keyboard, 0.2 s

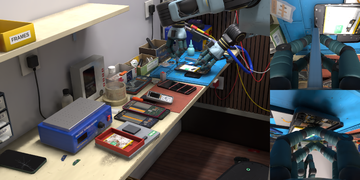R 273 605 1543, -71 70 5, -7 0 -100, 0, tips 17 -8 127, 19 2 126, -19 5 128, -19 -6 128. L 162 560 1588, -11 99 -12, 84 3 -55, 7, tips 19 13 131, 19 -10 131, -19 -5 130, -19 6 130. Base. Camera 645, -2 42 91, 100 5 0

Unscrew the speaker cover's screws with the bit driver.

L> a3 w7 e25 x7
